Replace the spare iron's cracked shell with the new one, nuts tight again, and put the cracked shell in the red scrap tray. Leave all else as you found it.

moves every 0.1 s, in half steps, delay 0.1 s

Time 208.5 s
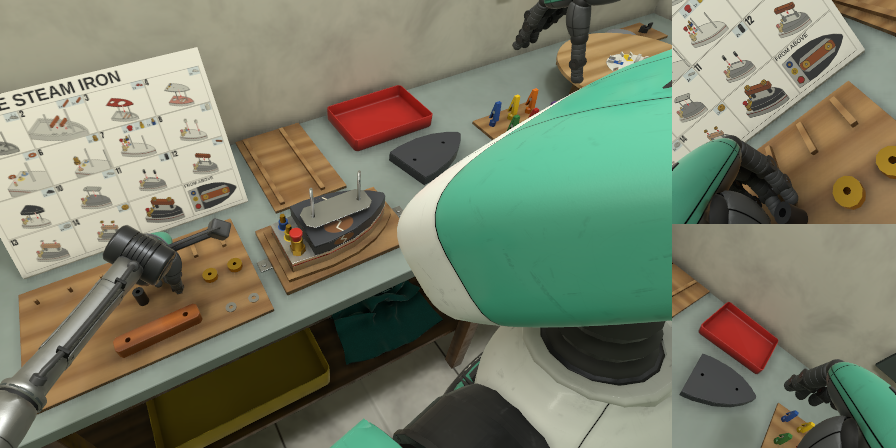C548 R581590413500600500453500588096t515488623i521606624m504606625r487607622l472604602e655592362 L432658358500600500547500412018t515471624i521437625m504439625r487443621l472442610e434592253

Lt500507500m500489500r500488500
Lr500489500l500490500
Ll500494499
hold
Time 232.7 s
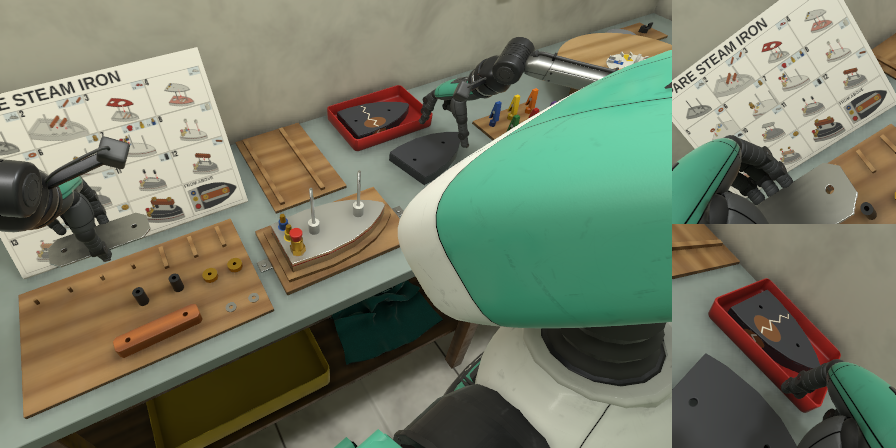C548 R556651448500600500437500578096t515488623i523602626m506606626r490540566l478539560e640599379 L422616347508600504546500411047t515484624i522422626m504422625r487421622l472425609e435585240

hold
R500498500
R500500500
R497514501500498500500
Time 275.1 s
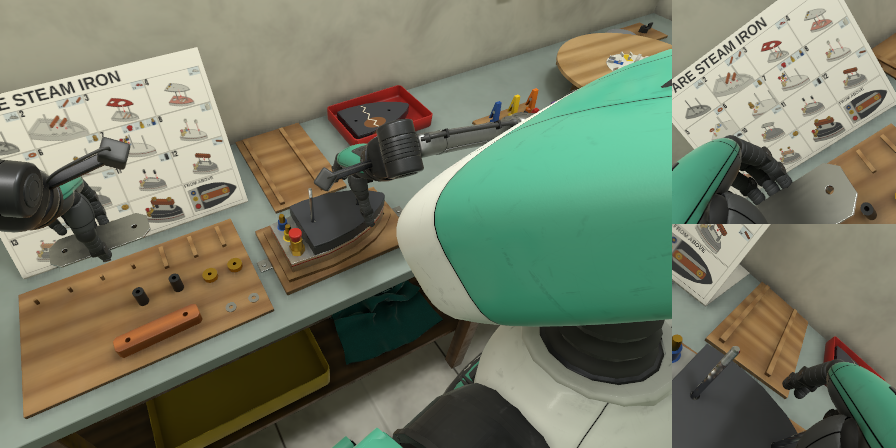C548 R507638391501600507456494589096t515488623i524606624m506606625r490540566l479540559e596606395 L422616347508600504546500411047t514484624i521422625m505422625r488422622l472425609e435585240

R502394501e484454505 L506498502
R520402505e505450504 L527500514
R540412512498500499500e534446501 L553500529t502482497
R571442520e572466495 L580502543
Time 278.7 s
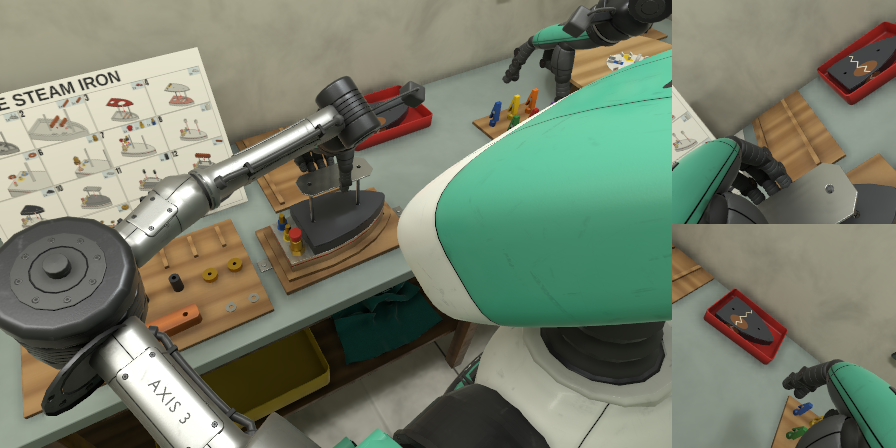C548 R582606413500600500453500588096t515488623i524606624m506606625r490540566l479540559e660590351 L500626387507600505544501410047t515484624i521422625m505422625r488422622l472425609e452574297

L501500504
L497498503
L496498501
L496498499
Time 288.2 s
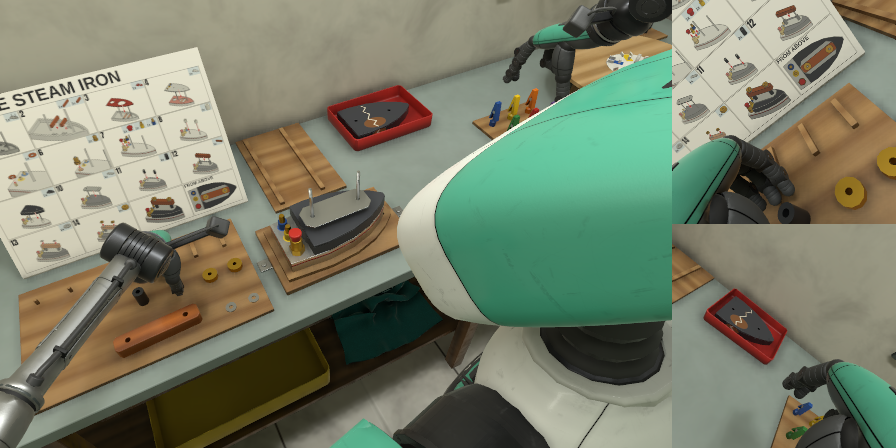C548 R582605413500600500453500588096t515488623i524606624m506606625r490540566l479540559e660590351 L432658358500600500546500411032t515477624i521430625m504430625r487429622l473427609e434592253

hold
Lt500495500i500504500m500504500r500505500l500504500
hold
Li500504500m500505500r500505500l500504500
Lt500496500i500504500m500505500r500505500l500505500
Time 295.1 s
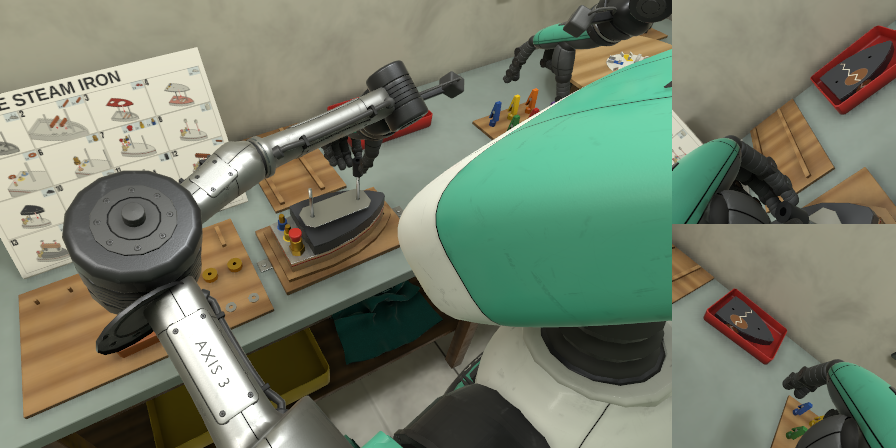C548 R582605413500600500453500588096t515488623i524606624m506606625r490540566l479540559e660590350 L510625392499600504546504411009t515465624i521441625m504442625r487446622l472444610e462572306

L500542500e499512504
L500546500e501510504
L500544500
L498540499
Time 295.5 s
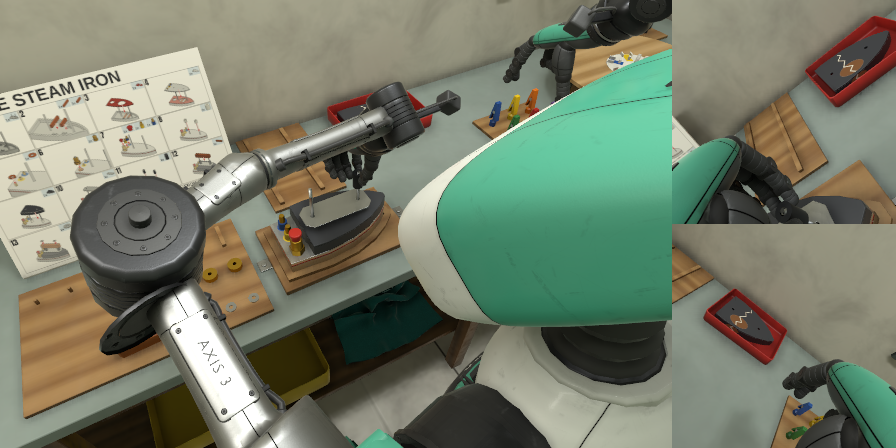C548 R582605413500600500453500588096t515488623i524606624m506606625r490540566l479540559e660590350 L510634392499600503546504411009t515465624i521441625m504442625r487446622l472444610e462575307

L498528499
L500518500
L500510500
L500508500
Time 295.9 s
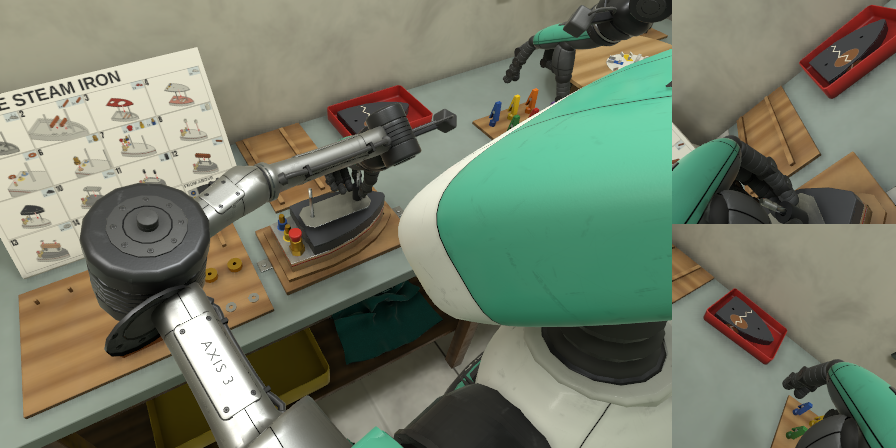C548 R582605413500600500453500588096t515488623i524606624m506606625r490540566l479540559e660590350 L510639392499600503546504411009t515465624i521441625m504442625r487446622l472444610e462577308

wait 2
Lt499493498i499504499
Lt500498500i500501500m500501500
Lt500501500i500499500m500499500r500499500l500499500
Lt500501500i500499500m500498500r500498500l500498500
Lt500502500i500498500m500498500r500497500l500497500
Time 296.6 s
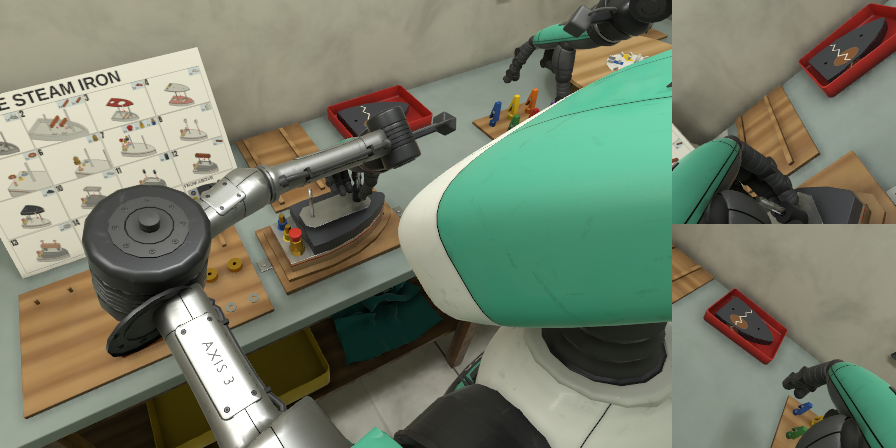C548 R582605413500600500453500588096t515488623i524606624m506606625r490540566l479540559e660590350 L510640392499600504546504411012t515467624i521439625m504441625r487445622l472443610e462577308

L500502500t500502500i500498500m500497500r500497500l500497500
Lt500506500i500494500m500493500r500493500l500493500
Lt500510500i500490500m500489500r500489500l500489500
Li500492500r500488500
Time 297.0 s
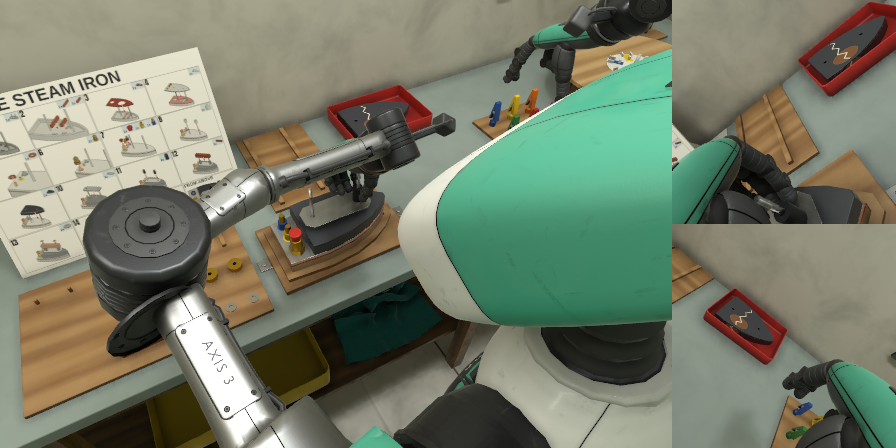C548 R582605413500600500453500588096t515488623i524606624m506606625r490540566l479540559e660590350 L510640392499600503546504411024t515473624i521434625m504434625r487438622l472436610e462577308

Lr500490500l500490500
hold
hold
hold
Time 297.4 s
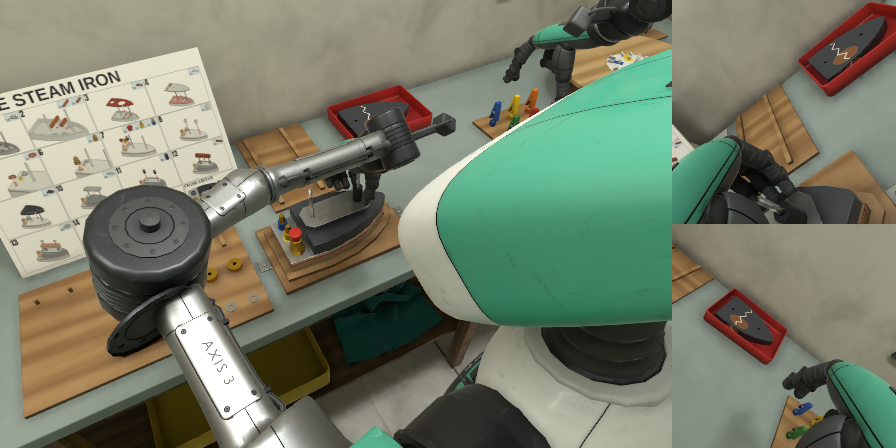C548 R582605413500600500453500588096t515488623i524606624m506606625r490540566l479540559e660590350 L510640392499600503546504411034t515478624i521429625m504429625r487428622l472426610e462577308

hold
L501476498
L501450498
L498426499
L494418498e502462488
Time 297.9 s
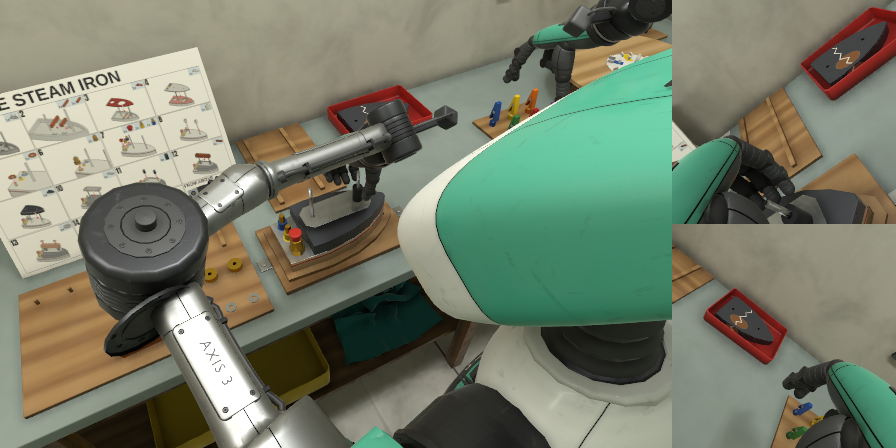C548 R582605413500600500453500588096t515488623i524606624m506606625r490540566l479540559e660590350 L510633392499600504546504411034t515478624i521429625m504429625r487428622l472426610e462574307

L474426489
L451444477
L426470464
L409490458498500499500
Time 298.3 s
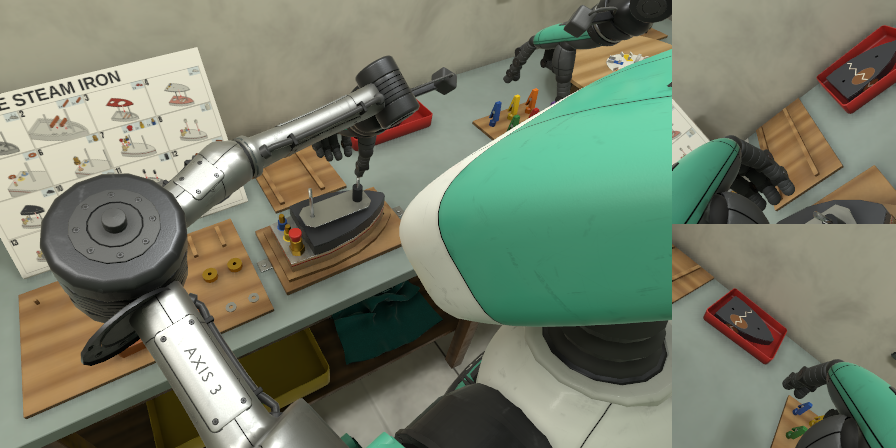C548 R582606413500600500453500588096t515488623i524606624m506606625r490540566l479540559e660590350 L501620388499600504546504411034t515478624i521429625m504429625r487428622l472426610e456570299

L401500455e441508427
L401502455e450504425
L404506454
L404512454497500501500
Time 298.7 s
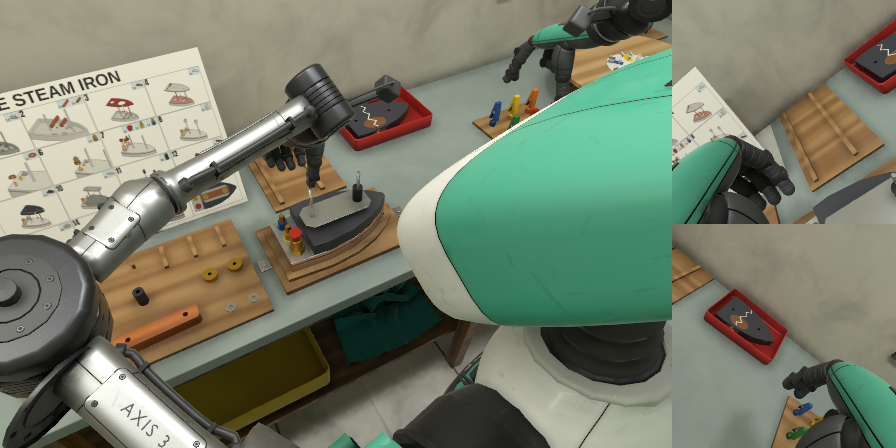C548 R582605413500600500453500588096t515488623i524606624m506606625r490540566l479540559e660590350 L483620380499600503546503411034t515478624i521429625m504429625r487428622l472426610e444572284

L405522457
L407530457498500499500t500499500r500501500l500501500
L409536458498500499500e474526430
L409538458e479524431
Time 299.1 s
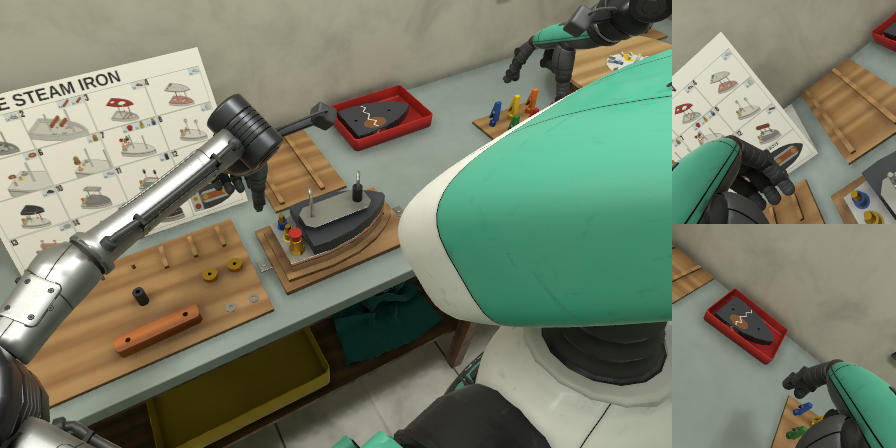C548 R582605413500600500453500588096t515488623i524606624m506606625r490540566l479540559e660590350 L463625371499600502546502411034t515478624i521429625m504429625r487428622l472426610e437578269

L409538458498500499500e484524435
L409538458
L409536458
L409538456497500501500t500499500
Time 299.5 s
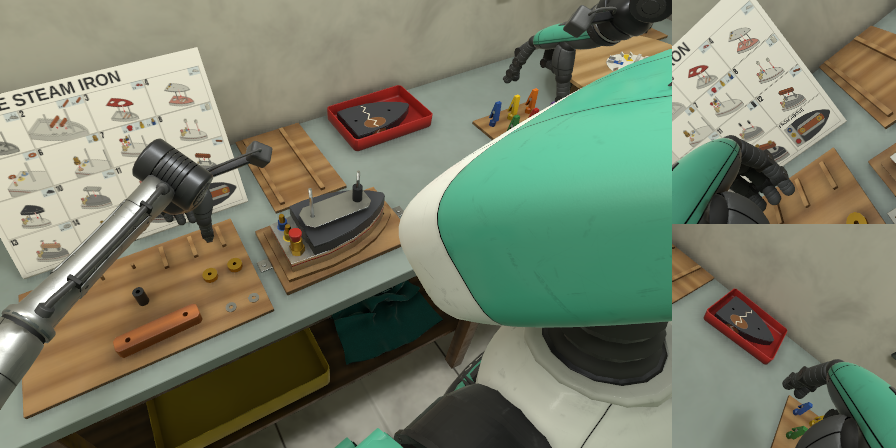C548 R582605413500600500453500588096t515488623i524606624m506606625r490540566l479540559e661590350 L442634362500600501546501411033t515477624i521429625m504429625r487429622l472427610e435583255

L409536456t499500500m500501500
L411538459t499500500e500516458
L421542464
L436544471
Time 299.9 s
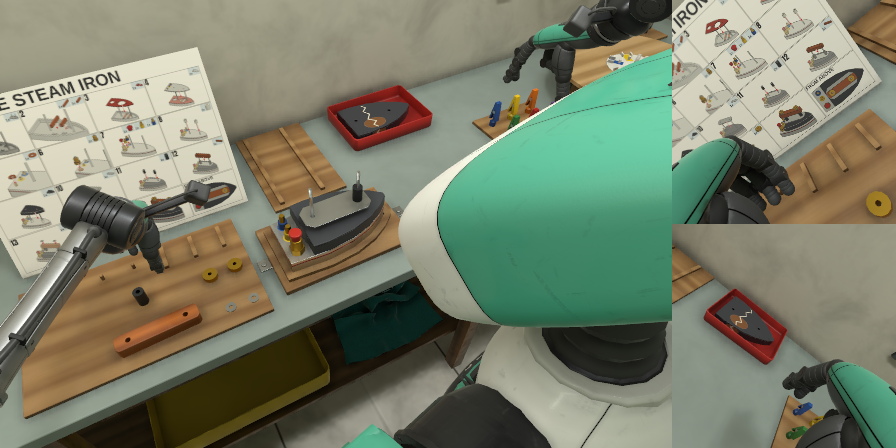C548 R582605413500600500453500588096t515488623i524606624m506606625r490540566l479540559e660590350 L426641354499600500546501411032t515477624i521429625m504430625r487429622l472427610e434588246

L464548481498500499500
L486546491t501500500
L498528499
hold
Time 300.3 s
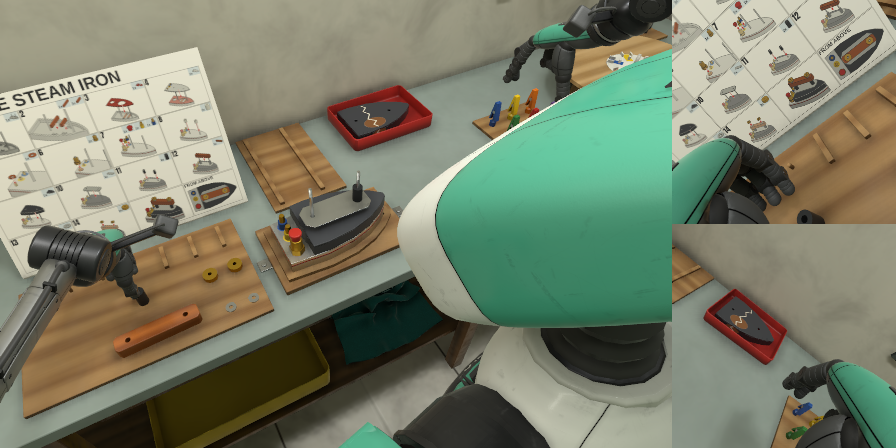C548 R582605413500600500453500588096t515488623i524606624m506606625r490540566l479540559e660590350 L419650351500600500546500411032t515477624i521429625m504430625r487429622l472427610e434591245

L502500501
hold
L500502500
L500518500
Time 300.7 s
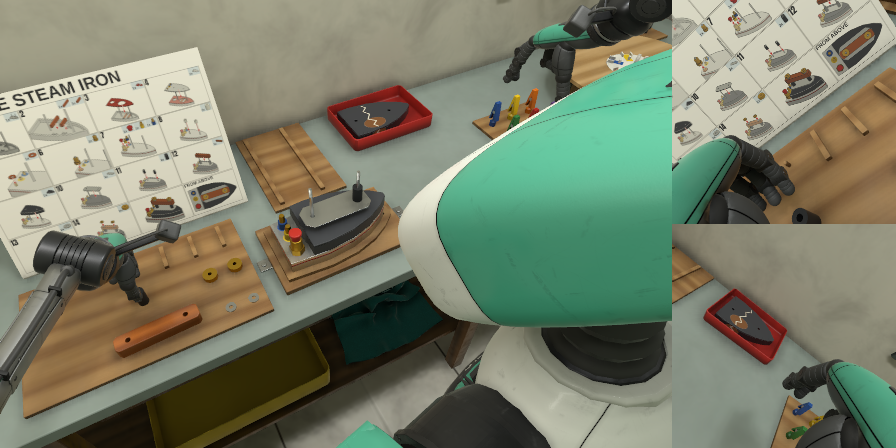C548 R582605413500600500453500588096t515488623i524606624m506606625r490540566l479540559e660590350 L419651351500600500546500411032t515477624i521429625m504430625r487429622l472427610e434591245

L502534501
L502534501
L500524500
L500512500
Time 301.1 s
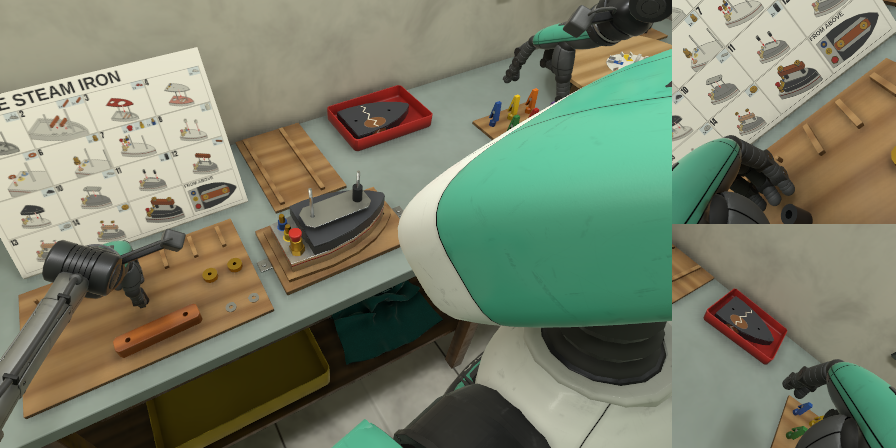C548 R582605413500600500453500588096t515488623i524606624m506606625r490540566l479540559e660590350 L419657351500600500546500411032t515477624i521429625m504430625r487429622l472427610e434593246

hold
hold
Lt500498500i500503500m500503500r500503500l500502500
Lt500495500i500505500m500505500r500505500l500504500
Li500505500r500505500l500504500
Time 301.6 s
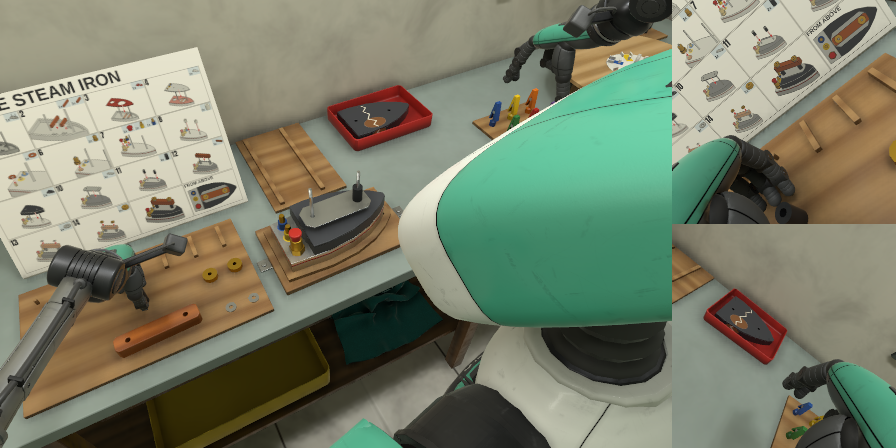C548 R582605413500600500453500588096t515488623i524606624m506606625r490540566l479540559e660590350 L419657351500600500546500411028t515475624i521431625m504432625r487431622l472429610e434593246

Lt500496500i500505500m500505500r500505500l500505500
Lt500496500i500505500m500505500r500505500l500506500
L500500500t500496500i500505500m500505500r500505500l501506500
Lt499496500i500505500m500505500r500505500l501506499
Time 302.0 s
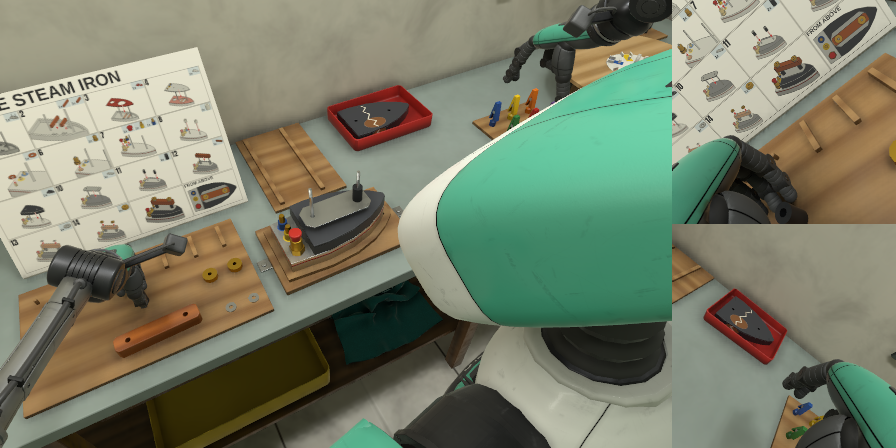C548 R582605413500600500453500588096t515488623i524606624m506606625r490540566l479540559e660590350 L419657351500600500546500411015t516469624i521438626m504439625r487438622l472436610e434593246

Lt499496500i500505500m500505500r500505500l500506500
Lt500496500i500506500m500505500r500505500l500506500
Lt500499500i500502500m501500500r500506500l500505500
Lt501494498i499503498m501501499l500504500
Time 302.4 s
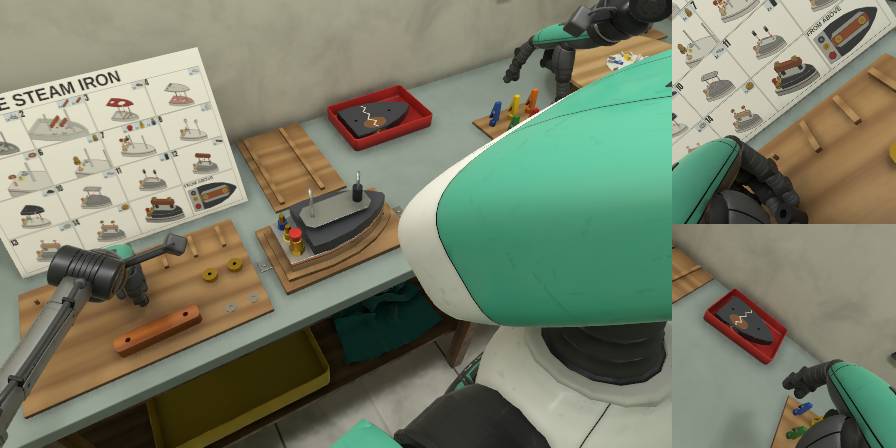C548 R582605413500600500453500588096t515488623i524606624m506606625r490540566l479540559e660590350 L419657351500600500546500411012t515468625i522441626m504441626r487445622l472443609e434593246

Lt501490497i499504498
Lt501487496i499506497m500503498
Lt501489497
Lt501489497i500507498m500505498r500501500
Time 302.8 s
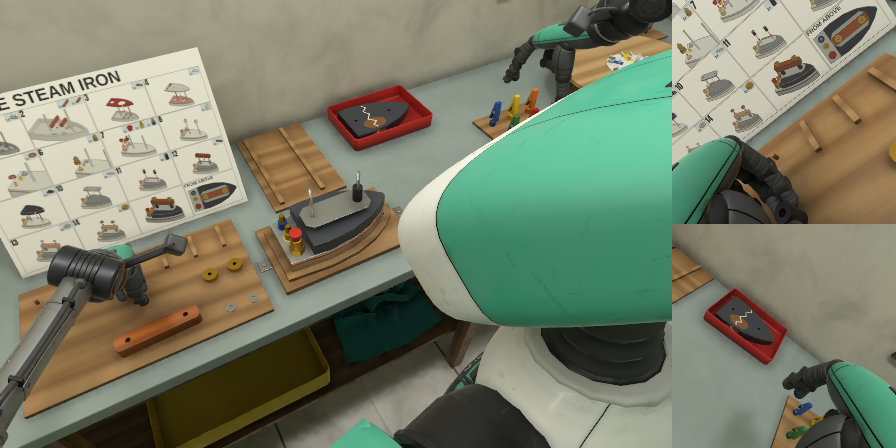C548 R582605413500600500453500588096t515488623i524606624m506606625r490540566l479540559e660590350 L419658351500600500546500411010t515466624i521441625m504441625r487447622l472445610e434593246

Lt501493498i500505499m500504499
hold
L500496500
L500476500
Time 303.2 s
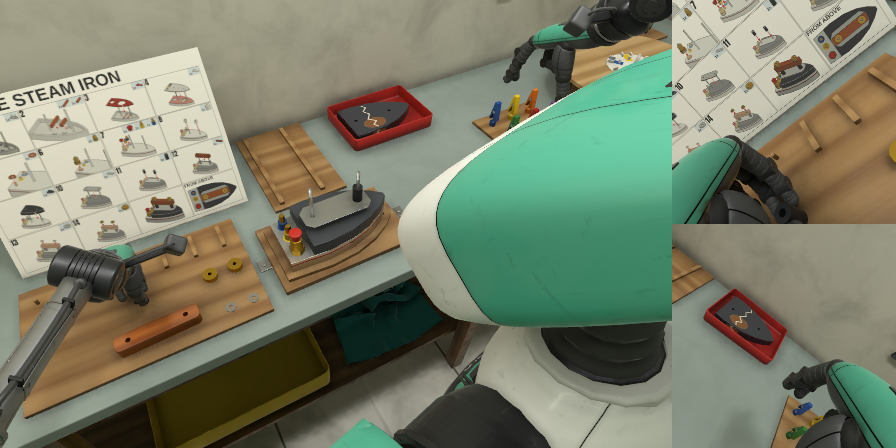C548 R582605413500600500453500588096t515488623i524606624m506606625r490540566l479540559e660590350 L419657351500600500546500411011t515467624i521441626m504441625r487447622l472445610e434593246

L502454501
L506438502e502478494
L515434505e502472501
L540436518
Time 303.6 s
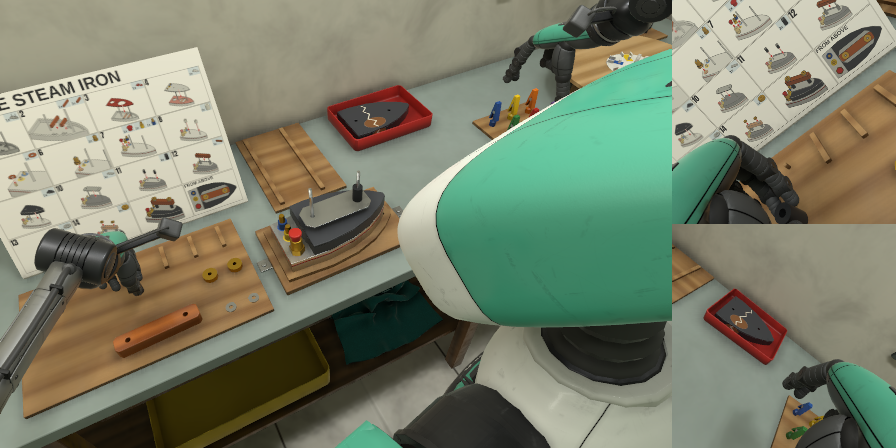C548 R582605413500600500453500588096t515488623i524606624m506606625r490540566l479540559e660590350 L421645352500600500546500411010t515467624i521441626m504441625r487447622l472445610e434589245

L568444530
L588450539500500500500
L593452543t500491497i499506498
L595454543t500490497e504468554
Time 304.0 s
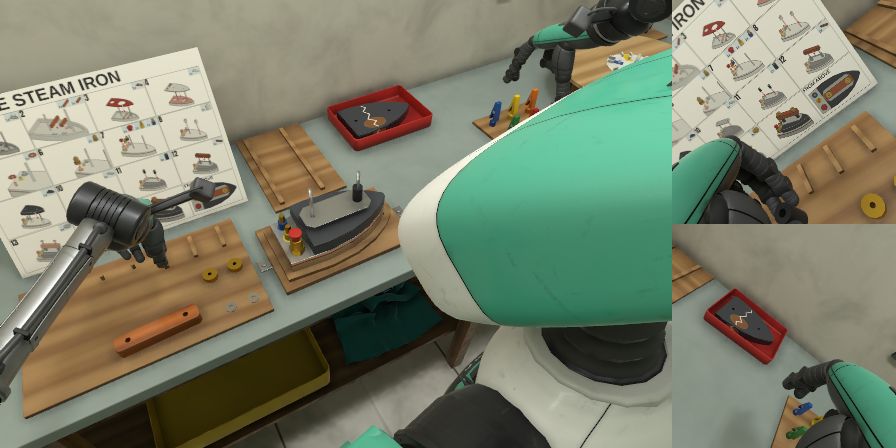C548 R582605413500600500453500588096t515488623i524606624m506606625r490540566l479540559e660590350 L439634360500600500546500411010t515467624i521441626m504441625r487447622l472445610e434585252

L595454543t500489497i499507498m500504498
L596456542
L598454542
L598454542e521464569
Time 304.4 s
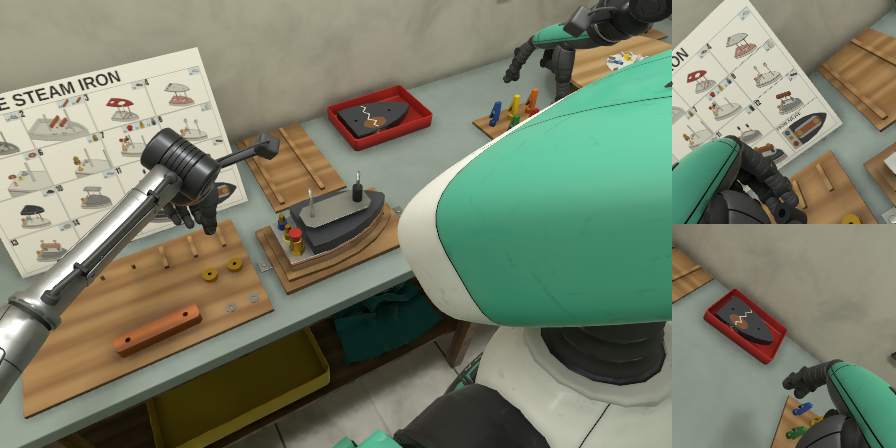C548 R582605413500600500453500588096t515488623i524606624m506606625r490540566l479540559e660590350 L457626368499600500546500411010t515466624i521441626m503441625r487447622l472445610e437578266

L597456544e528462571
L597460544e534464573
L598468542501500498500t501491497i500506498
L596480542t501492498i500505498
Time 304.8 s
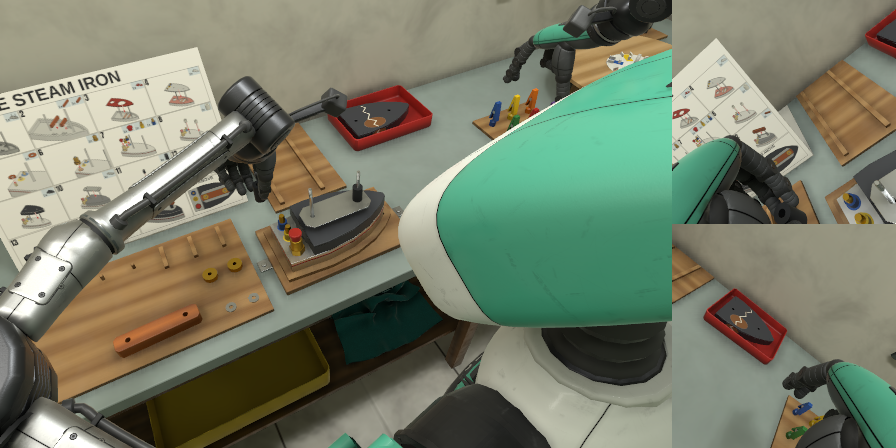C548 R582605413500600500453500588096t515488623i524606624m506606625r490540566l479540559e660590350 L479618378500600500546500411010t515466624i521441626m503441625r487447622l472445610e443571281

L586494538
L559512525t501493498m501503499
L531524513
L509520503
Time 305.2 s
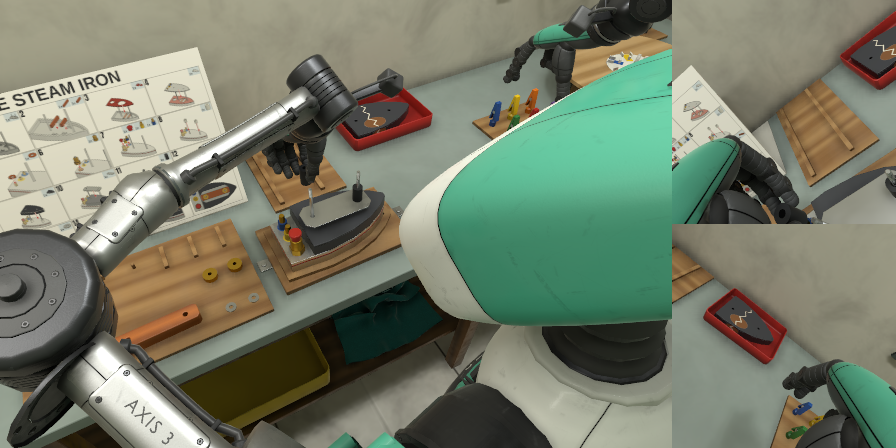C548 R582606413500600500453500588096t515488623i524606624m506606625r490540566l479540559e660590350 L490620382500600500546500411011t515467624i521441625m504441625r487447622l472445610e449571291

L502508501
hold
hold
L500506500502500501500e501496498
L500512500
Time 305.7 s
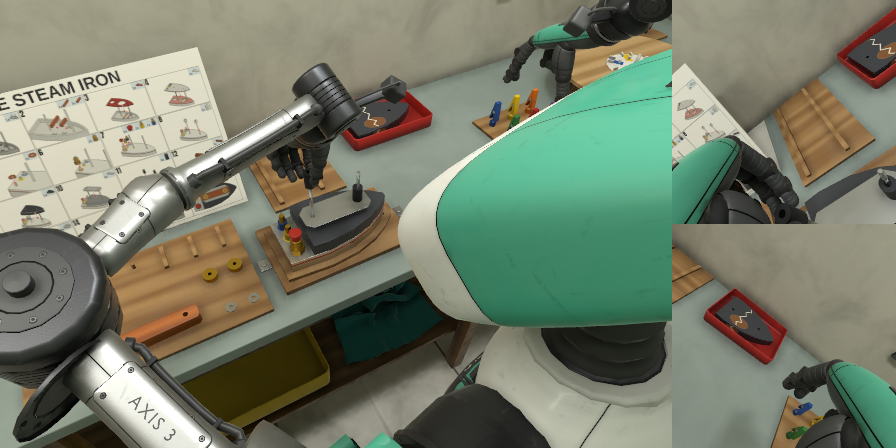C548 R582605413500600500453500588096t515488623i524606624m506606625r490540566l479540559e660590350 L490621382500600500546500411011t515467624i521441625m504441625r487447622l472445610e449571291

L498510499501500503500
L498504499
L499502497
L501500496
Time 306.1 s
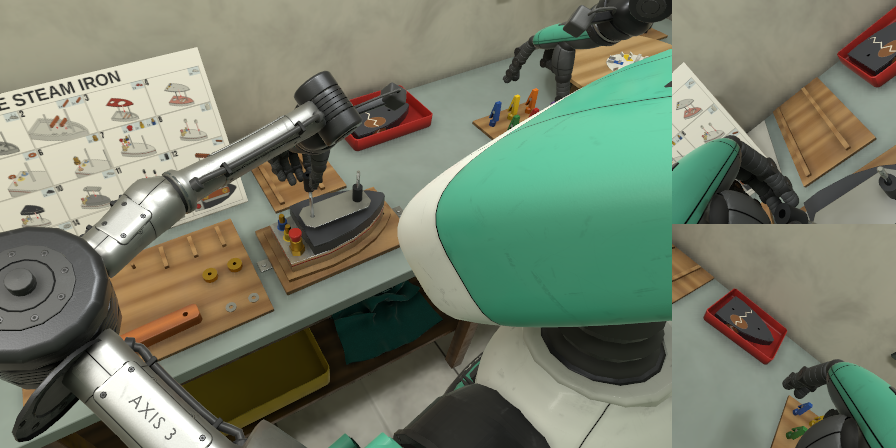C548 R582605413500600500453500588096t515488623i524606624m506606625r490540566l479540559e660590350 L490623382499600501546501411011t515467624i521441625m504441625r487447622l472445610e449571291

L503500497
hold
L504500501
hold
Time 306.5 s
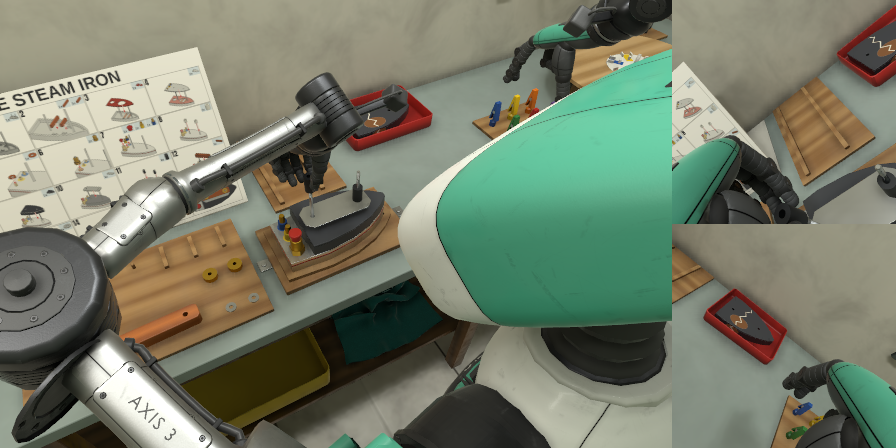C548 R582605413500600500453500588096t515488623i524606624m506606625r490540566l479540559e660590350 L490623382499600501546501411011t515467624i521441625m504441625r487447622l472445610e449571292

L501502503
hold
L499502502
L497500501
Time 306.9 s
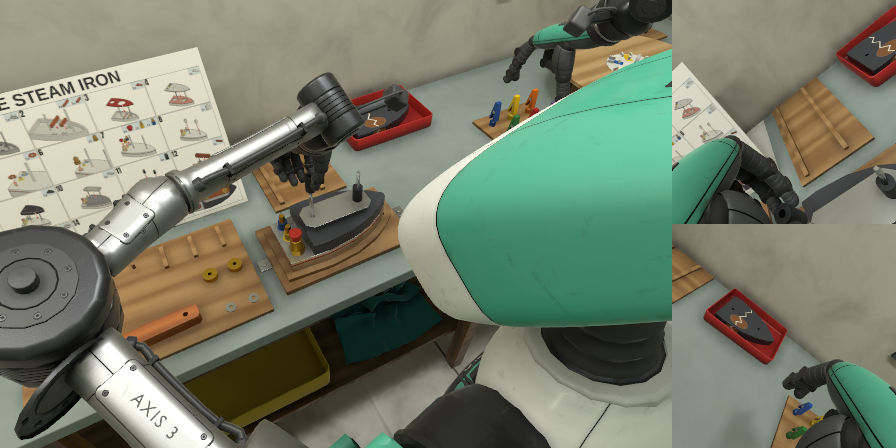C548 R582605413500600500453500588096t515488623i524606624m506606625r490540566l479540559e660590350 L490624383499600501546501411011t515467624i521441625m504441625r487447622l472445610e450571292

L498502499
L499504497t501492498i500504499
hold
hold
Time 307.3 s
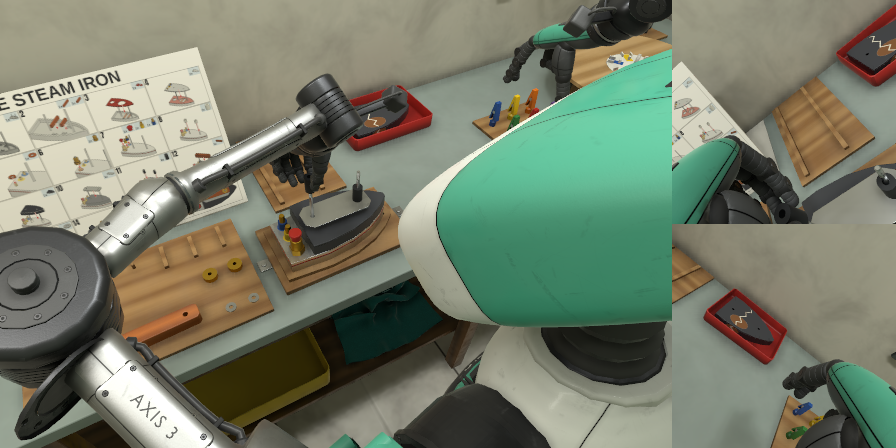C548 R582605413500600500453500588096t515488623i524606624m506606625r490540566l479540559e660590350 L490624382499600501546501411011t515467624i522441626m504441625r487447622l472445610e449572292

hold
L500516500
L500534500
L500546500
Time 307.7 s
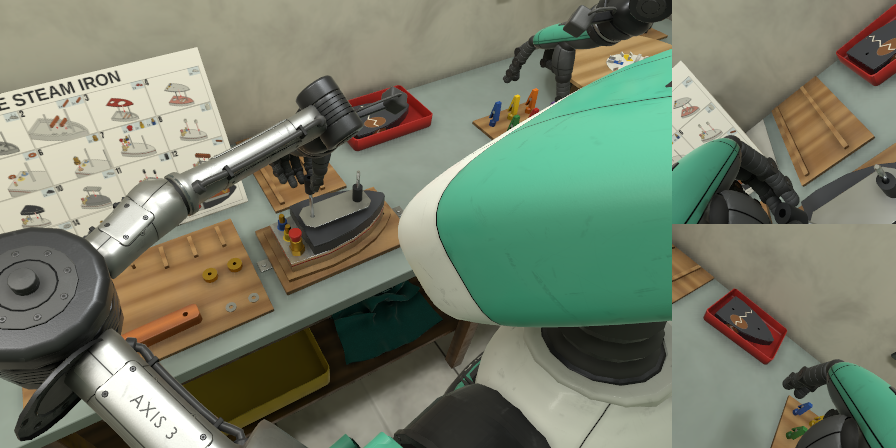C548 R582605413500600500453500588096t515488623i524606624m506606625r490540566l479540559e660590350 L490626382499600501546501411011t515467624i522441626m504441626r487447622l472445610e449573292

L500544500
L500544500e500514506
L500540500e502510507
L502528501
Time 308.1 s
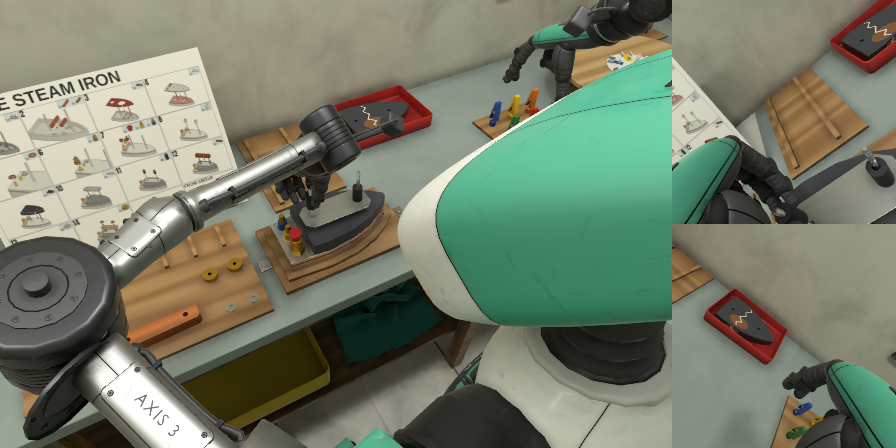C548 R582605413500600500453500588096t515488623i524606624m506606625r490540566l479540559e660589350 L490637383499600501546501411011t515467624i522441626m504441625r487447622l472445610e449576293

L500518500
L500508500
L501508498
hold
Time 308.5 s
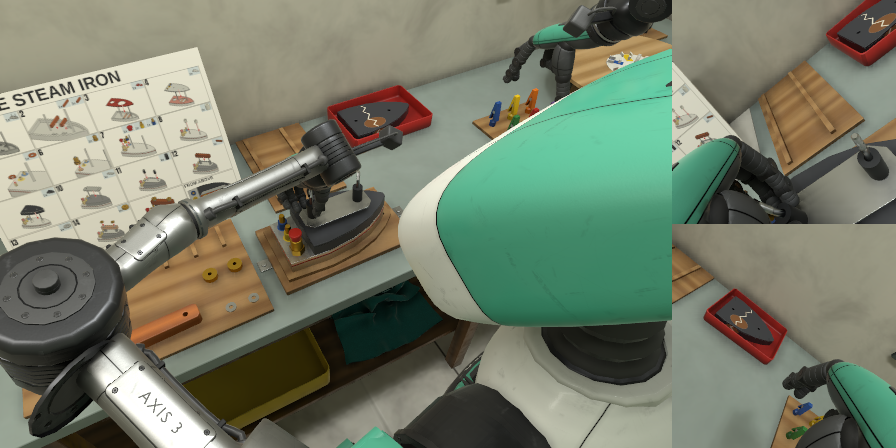C548 R582605413500600500453500588096t515488623i524606624m506606625r490540566l479540559e660590350 L490639383499600501546501411011t515467624i522441626m504441625r487447622l472445610e449578294

L500502500
Lt501491498m500504498
Lt501490497i499505498m500505498
Lt501492498i499504499m500504499
Lt500498500i500501500m500501500
Lt500501500i500499500m500499500r500499500l500499500
Lt500502500i500499500m500498500r500498500l500498500
Lt500502500i500498500m500498500r500497500l500497500
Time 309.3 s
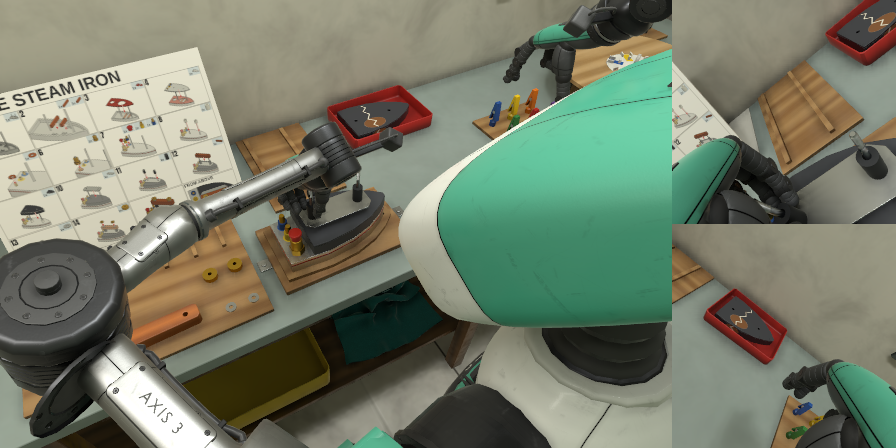C548 R582605413500600500453500588096t515488623i524606624m506606625r490540566l479540559e660590350 L490640383499600501546501411013t515468625i521440626m504440626r487447622l472444610e449578294

Lt500502500i500497500m500497500r500497500l500497500
Lt500505500i500494500m500494500r500493500l500493500
Lt500509500i500489500m500489500r500487500l500487500
Li500491500m500491500
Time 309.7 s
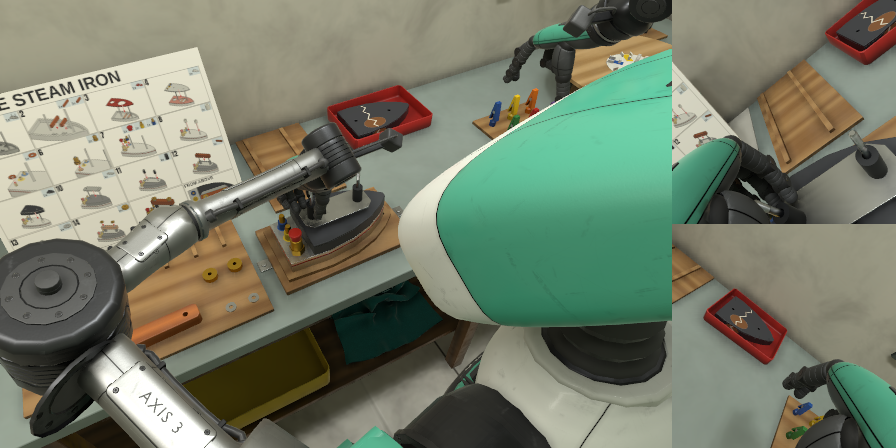C548 R582605413500600500453500588096t515488623i524606624m506606625r490540566l479540559e660590350 L490640383499600501546501411024t515473625i521434626m504434626r487439622l472436610e449578294

Lr500489500l501490500
hold
hold
hold
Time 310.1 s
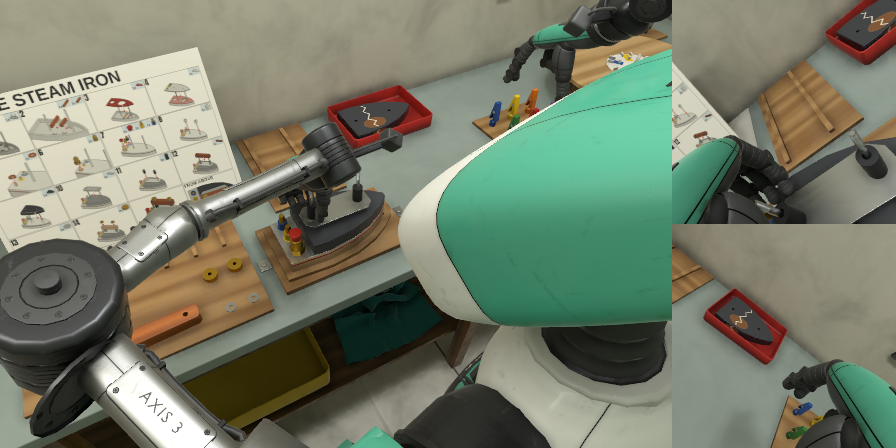C548 R582605413500600500453500588096t515488623i524606624m506606625r490540566l479540559e660590350 L490640383499600501546501411035t515478625i521428626m504428626r487428622l473426610e449578294

hold
L500476500
L500450500
L501426498
L498420495e503464486
